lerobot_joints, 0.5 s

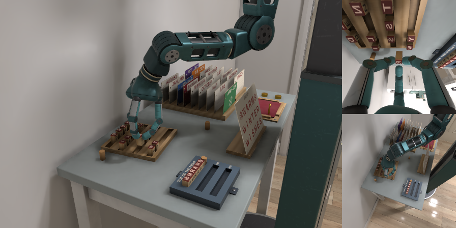R joints -61 0 94 -25 -70 -93, 268 337 76, -10 39 -91, -96 22 20, 16, tips 0 -18 152, 14 8 152, -12 7 151. Torso joints 825. Base. Camera -238 854 472, 55 -72 -43, -80 -60 -1
{"j1.pos": -61.2, "j2.pos": 0.0, "j3.pos": 94.1, "j4.pos": -24.6, "j5.pos": -70.2, "j6.pos": -92.9, "grip.pos": 11, "thumb_x.pos": 0.0, "thumb_y.pos": -17.9, "thumb_z.pos": 152.0, "index_x.pos": 14.3, "index_y.pos": 8.2, "index_z.pos": 151.5, "middle_x.pos": -11.9, "middle_y.pos": 6.9, "middle_z.pos": 150.5, "t1.pos": 825.2, "forward.pos": 0.0, "left.pos": 0.0, "turn_left.pos": 0.0}

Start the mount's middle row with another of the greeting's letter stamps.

{"j1.pos": -88.1, "j2.pos": -2.7, "j3.pos": 98.2, "j4.pos": -32.1, "j5.pos": -85.6, "j6.pos": -65.6, "grip.pos": 9, "thumb_x.pos": 0.0, "thumb_y.pos": -16.7, "thumb_z.pos": 150.7, "index_x.pos": 12.0, "index_y.pos": 6.6, "index_z.pos": 150.5, "middle_x.pos": -11.8, "middle_y.pos": 6.5, "middle_z.pos": 150.4, "t1.pos": 825.2, "forward.pos": 0.1, "left.pos": 0.0, "turn_left.pos": 0.0}
